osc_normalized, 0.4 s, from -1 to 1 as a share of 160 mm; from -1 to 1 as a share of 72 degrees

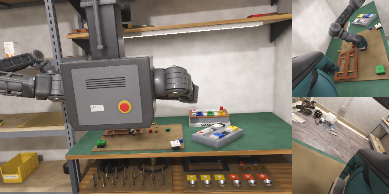R 370 21 84, 0 0 -100, -97 24 0, 25, tips 15 19 124, 14 74 125, 6 44 64, -10 41 57. L 321 382 329, 1 1 -100, -51 86 0, 96, tips 15 12 123, 21 -106 124, 4 -106 125, -13 -107 122. Base. Camera -924 -256 538, 97 13 -21, 12 -99 -8

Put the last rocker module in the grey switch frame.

[-0.030, -0.422, 0.023, -0.002, 0.001, -0.224, 0.79, 0.004, 0.030, -0.011, 0.004, -0.027, -0.009, 0.000, 0.007, -0.006, 0.000, 0.014, -0.009, 0.000, 0.000, 0.000, 0.000, 0.000, 0.000, -1.00, 0.000, 0.000, 0.000, 0.000, 0.000, 0.000, 0.000, 0.000, 0.000, 0.000, 0.000, 0.000, 0.000, 0.000, 0.000]
